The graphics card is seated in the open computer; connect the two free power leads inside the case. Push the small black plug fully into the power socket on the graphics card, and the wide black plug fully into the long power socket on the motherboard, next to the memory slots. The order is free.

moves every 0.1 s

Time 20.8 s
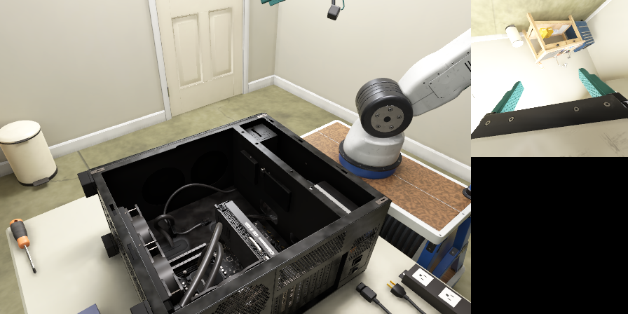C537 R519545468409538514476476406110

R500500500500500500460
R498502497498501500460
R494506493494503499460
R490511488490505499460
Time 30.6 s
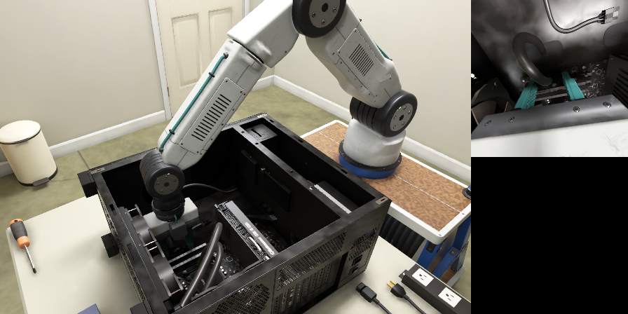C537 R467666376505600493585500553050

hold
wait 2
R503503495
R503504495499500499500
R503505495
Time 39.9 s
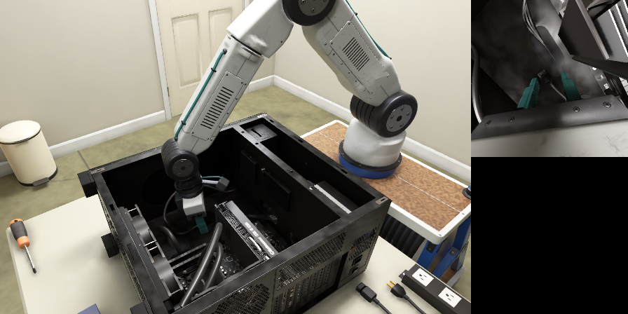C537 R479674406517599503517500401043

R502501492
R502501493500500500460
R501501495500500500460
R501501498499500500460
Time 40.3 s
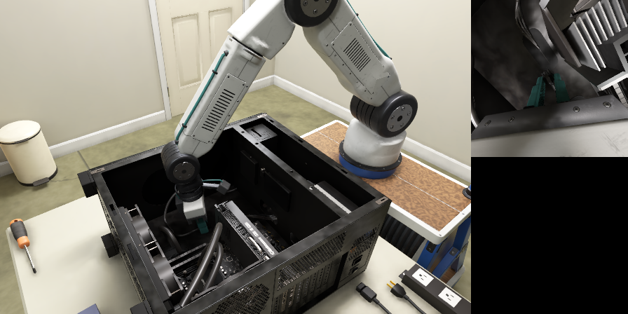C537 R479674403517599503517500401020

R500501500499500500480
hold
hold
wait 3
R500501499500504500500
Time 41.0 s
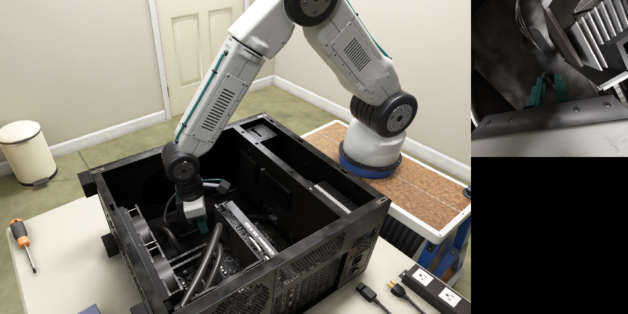C537 R479674403517599502517499401020

R500500498500508500500
R500500495500514500500
R500499492499520500500
R500499492499523500500
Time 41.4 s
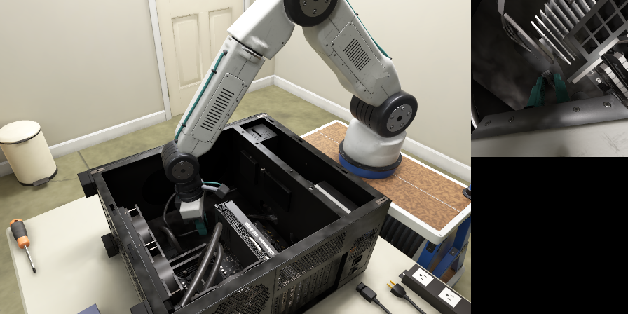C537 R479674401517598499496499400020

R500500493500522500500
R500500495500516500500
R501500497500510500517
hold
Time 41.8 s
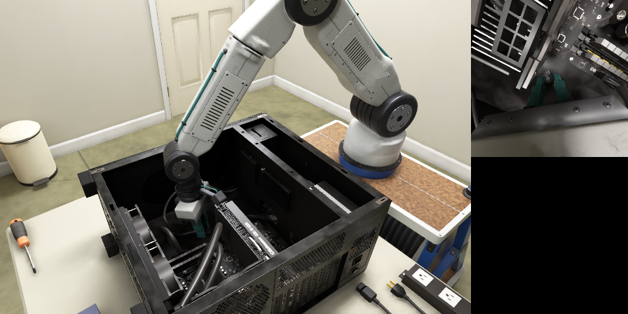C537 R479674399516599494471499404020

R500500500
hold
hold
hold
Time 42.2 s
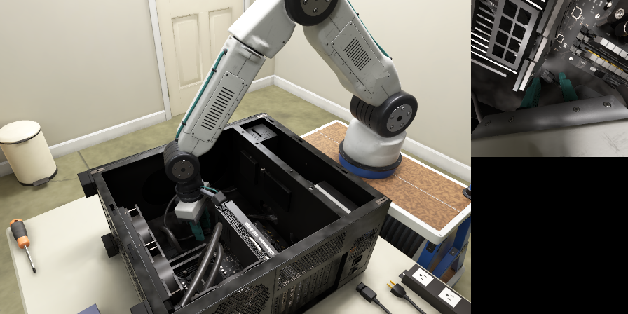C537 R479674399516598494470499405037

hold
R500500500500496500500
R500500500500492500500
R500500499500486500500
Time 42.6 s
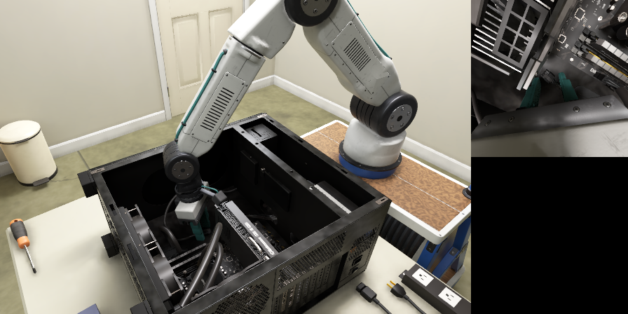C537 R479674399517598495476499403037

R500500499500482500500
R500500499500485500500
R500500500500490500500
R500500500500495500500
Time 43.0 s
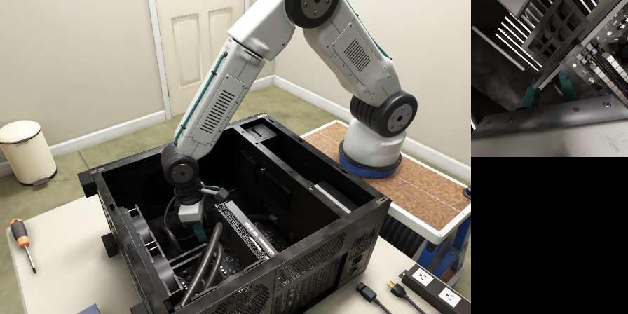C537 R479674398517598499498499400037

hold
hold
R500500500500497500500
R500500500501494499496
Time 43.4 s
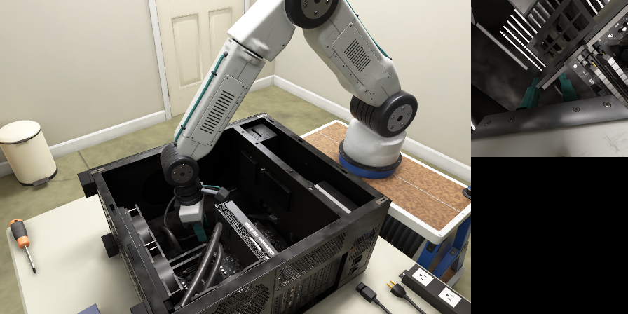C537 R479674398517598499501499400037

R501500499502489498500
R501500499503485498500
R501499499504483498500
R501500499504483497500
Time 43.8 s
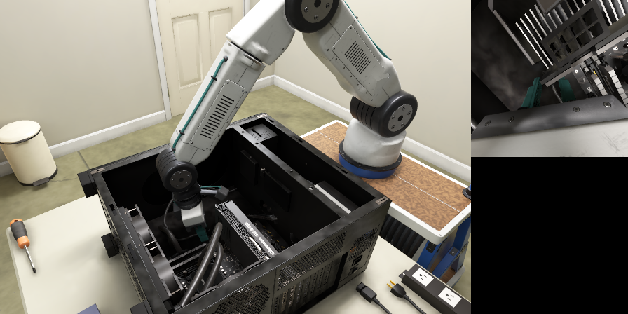C537 R480673398520598508522503402033

R501500499503487497500
R501500499502492498500
hold
hold
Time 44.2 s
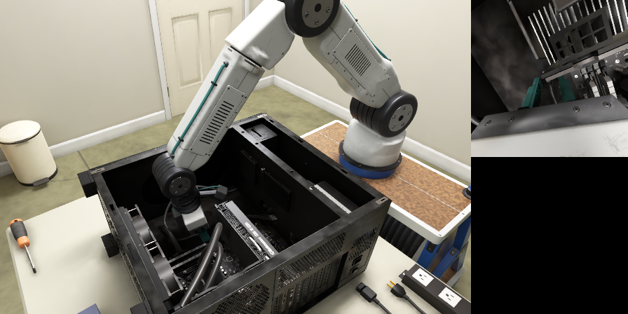C537 R480673398521597514535506406032

R500501500500500500468
hold
hold
hold
hold
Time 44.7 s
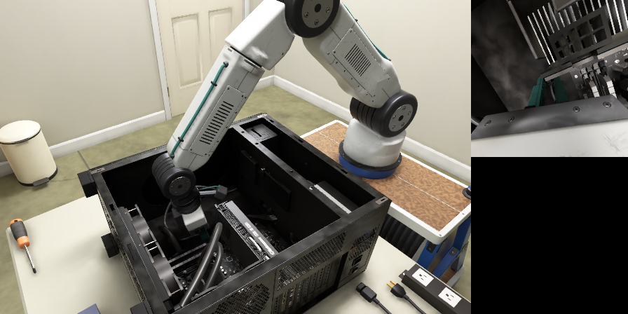C537 R480673398521597514535505406017

hold
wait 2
R500495501
R501487501501501500500
R503474504502504500500
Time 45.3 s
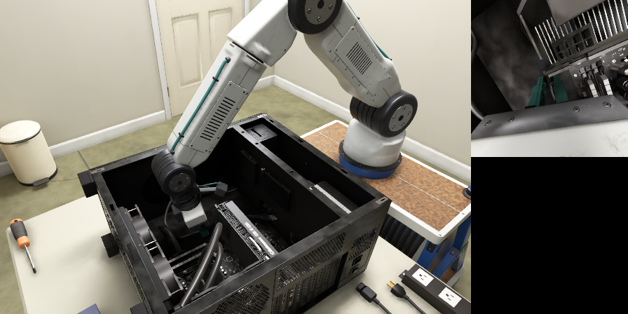C537 R480669398521597514534506406017

R505463507504508499500
R508456510506514498500
R510455511508520498500
R510462510510526500500
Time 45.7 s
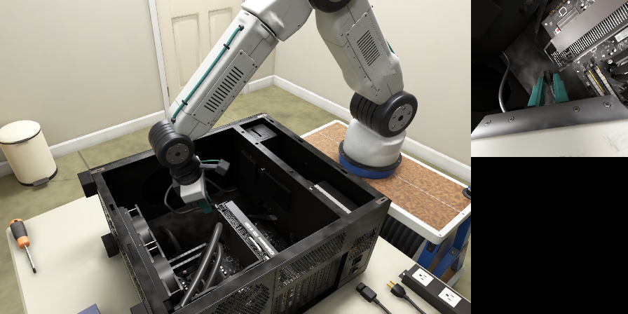C537 R484651402527595517509515402017

R509471507511530502500
R508478504511532504500
R508481502511533505500
R508483502512534505500
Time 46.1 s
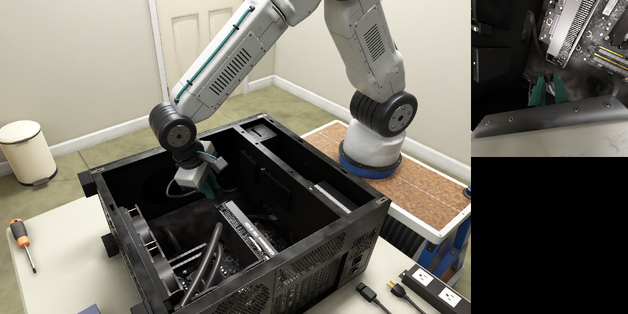C537 R487641404530594519461530413017

R507483502513534505500
R508486501513534506500
R510490500513533506500
R511494499513533506500
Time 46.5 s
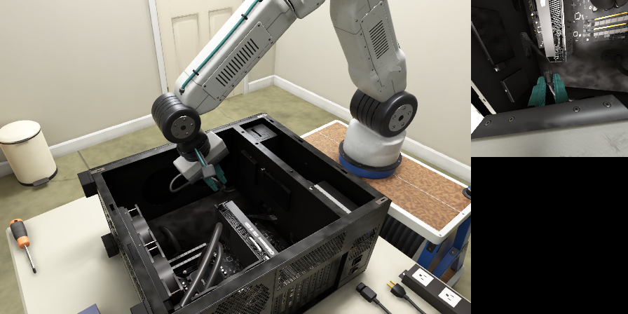C537 R491636404532592521422538451017

R511497498512533505500
R512499498513533505500
R512500498514533506500
R512500497514533507500
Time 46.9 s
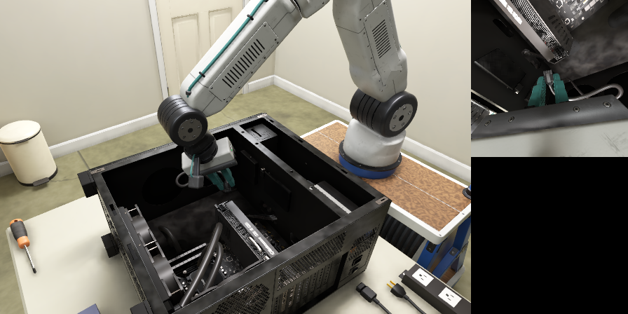C537 R496635403535591523406535502017

R512499498514533507500
R512499498514533506500
R512500497514533506500
R512502497514532507500
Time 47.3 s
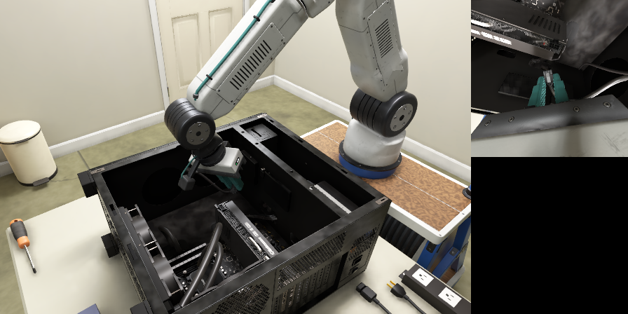C537 R502635402537589524418520553017

R511505497514530506500
R508511495513526505500
R505515495511521504500
R503513496507514503500
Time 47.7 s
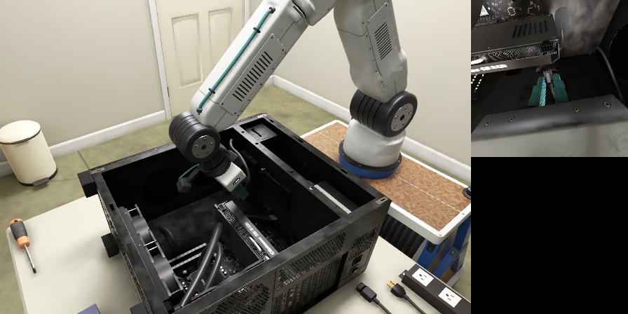C537 R505640400540588527442502581017

R501509497504509501500
R500505498
hold
hold
R499501500500500500506
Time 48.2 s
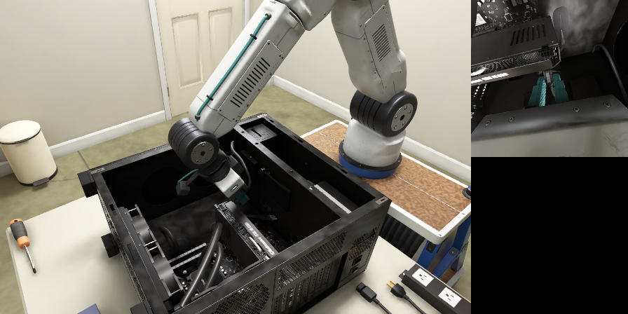C537 R505642399541587527446500584017

R497502498
R497502498
R497501498
R497500498499500502500
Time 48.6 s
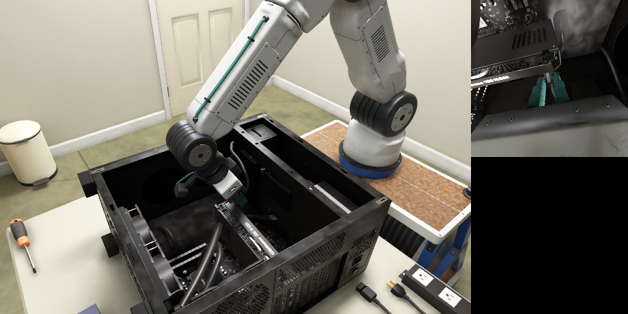C537 R504643398541587527446500584017

R497499498498501504500
R496498497497501505500
R495497497496500505500
R495497496496500505500
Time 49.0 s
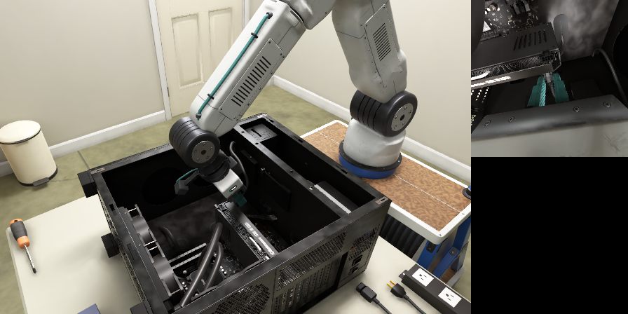C537 R503643398537590524446500584018

R494497496496500506500
R493497496496500506500
R493498496496500506500
R496499498497500505496
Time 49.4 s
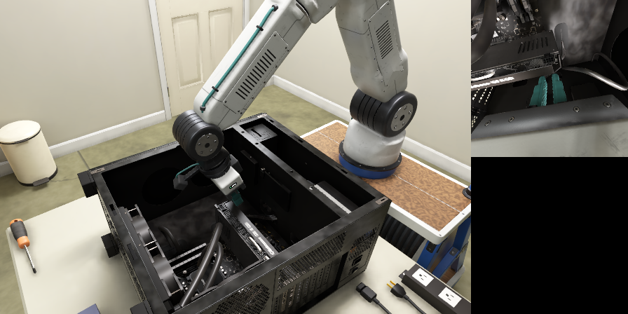C537 R501642397531593519446500584013

R498499498497500504500
R499499499498500503500
hold
R500500500
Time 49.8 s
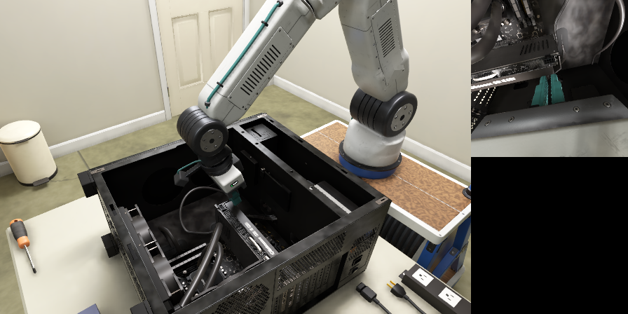C537 R501642397526595517446500584009

R500500500500500500497
hold
R500499500500500500527
R498499501500502500500
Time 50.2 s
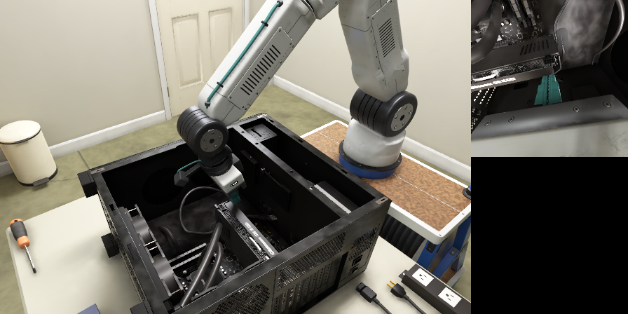C537 R501642397526595517446500584001

R496498503500505501500
R492496505500508502500
R487495506500511503500
R482497504500514503500
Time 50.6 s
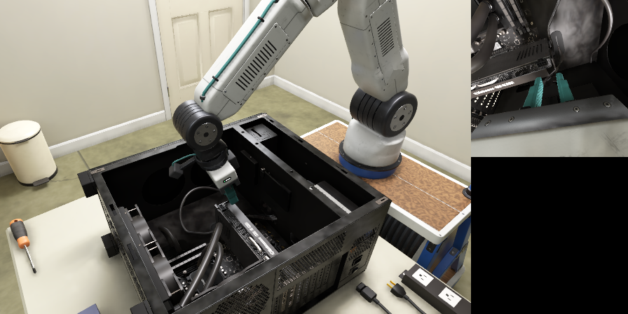C537 R497640398526596514457499590028

R478500501499516503500
R474504497499516504500
R473508494500515504500
R476514494499514503500
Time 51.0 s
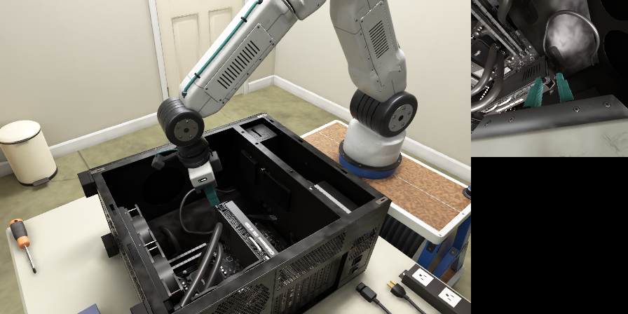C537 R488641398524597508477498597028

R482521496499512502500
R490529497499508502500
R497534498499505502500
R500534499499503501500
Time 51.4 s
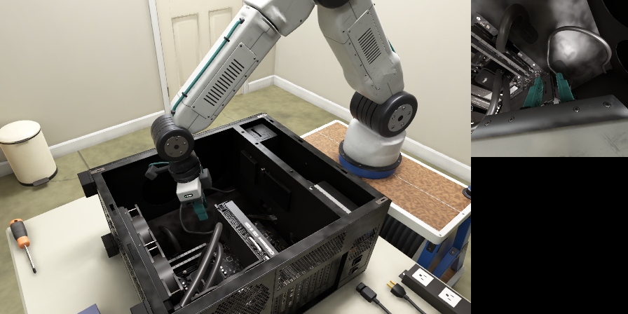C537 R481654396521598503493499600028

R502531500499502501500
R502522500499502501500
R501513500
R500506500
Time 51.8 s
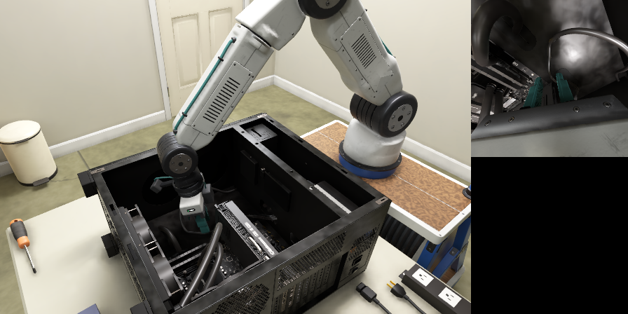C537 R482664396521598501496500600028

hold
hold
R501503500
R502508500
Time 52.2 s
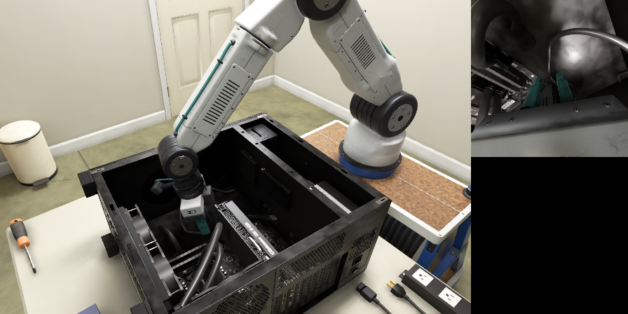C537 R482666396521598501496500600028

R502513500
R502516500
R502515501
R501510501
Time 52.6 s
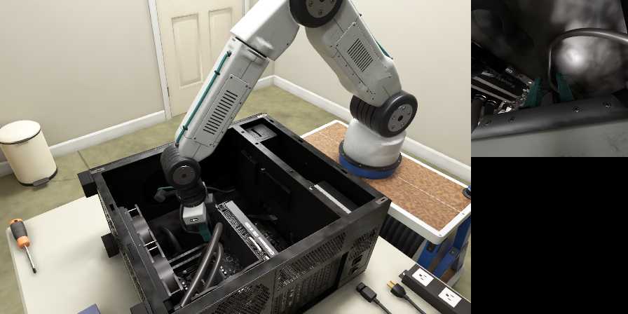C537 R483672396521598501495500600028

R501504500
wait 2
R500500500500500500497
R500500500500500500497
R500500500500500500497
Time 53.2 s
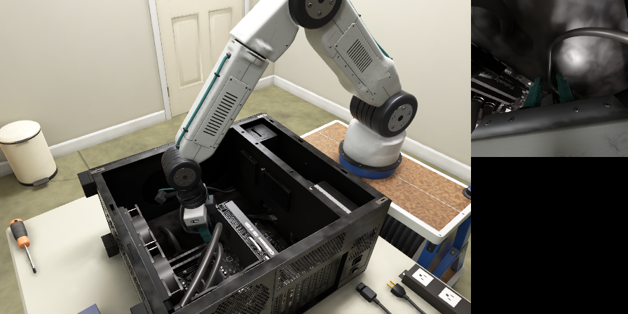C537 R483673396521598501496500600028

hold
R500499500500500500497
hold
R500500500500500500497
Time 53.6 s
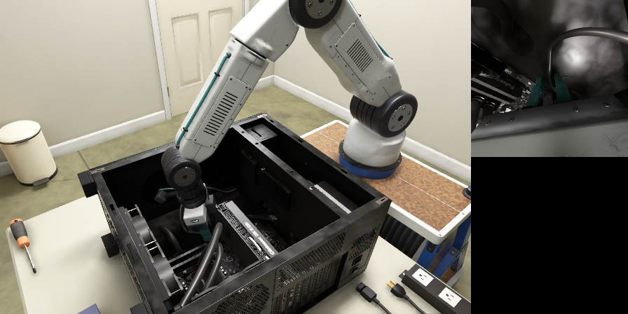C537 R483672396521598501496500600019

hold
R500500500500500500497
hold
R500500500500500500497
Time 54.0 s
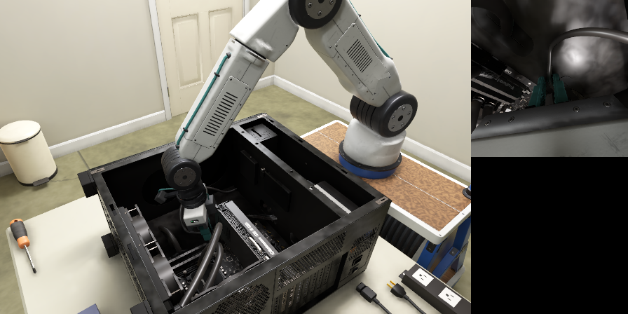C537 R483673396521598501496500600013

hold
R500500500500500500497
hold
R500500500500500500497
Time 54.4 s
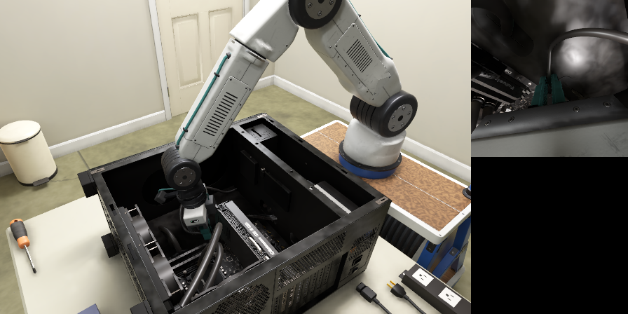C537 R483673396521598501496500600007

hold
hold
R496499500500501501500
R492499500500502502500
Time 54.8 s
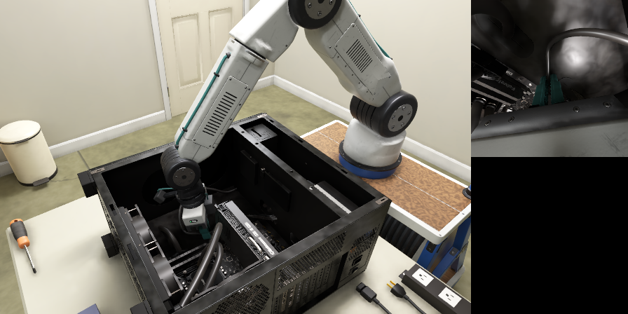C537 R481672396520598501497500600007

R486500500500503504500
R480501500500504505500
R474500501500505506500
R472500502500505507500
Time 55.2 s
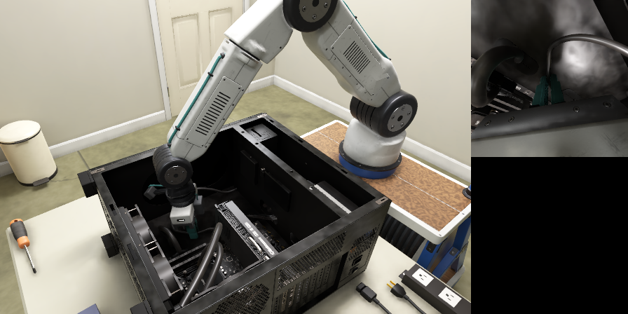C537 R472673396512599500503500600007

R474500503500504506500
R478501504500503505500
R484501503500502504500
R491500502
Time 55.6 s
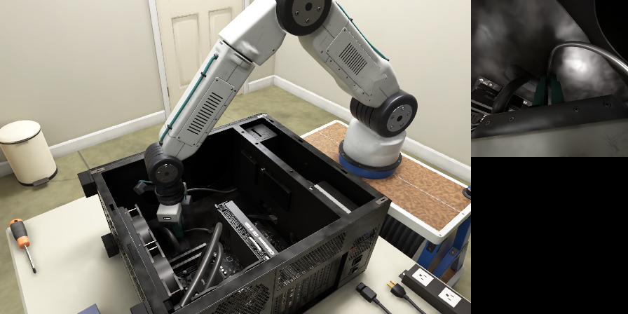C537 R464673398506600500507500600007

R496500501500501501500
hold
hold
R498499501500499502500
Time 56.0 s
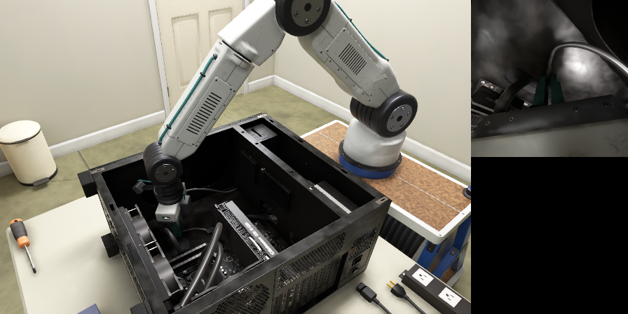C537 R463673398505600500508500600007

R495499502500499503500
R493500504500499505500
R492501505500499506500
R494500505501499505500
